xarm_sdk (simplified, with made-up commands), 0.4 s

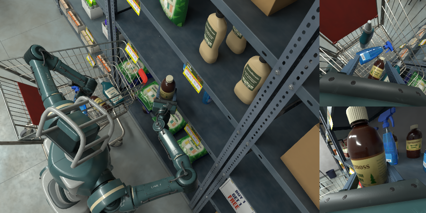R 552 101 1059, 69 73 -1, 73 -69 -1, 67. L 225 455 795, -18 43 -88, 85 53 9, 73. Base. Camera -58 -551 2522, 32 36 -88, 82 -56 7
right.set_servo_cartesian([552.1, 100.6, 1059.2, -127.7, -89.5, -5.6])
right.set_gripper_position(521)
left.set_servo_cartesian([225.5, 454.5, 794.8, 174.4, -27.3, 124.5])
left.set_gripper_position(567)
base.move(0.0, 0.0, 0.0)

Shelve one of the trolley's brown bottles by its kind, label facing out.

right.set_servo_cartesian([551.9, 100.6, 1060.4, -118.6, -89.6, -14.7])
right.set_gripper_position(448)
left.set_servo_cartesian([178.6, 473.2, 784.2, 179.8, -29.9, 105.8])
base.move(0.0, -0.2, 0.0)
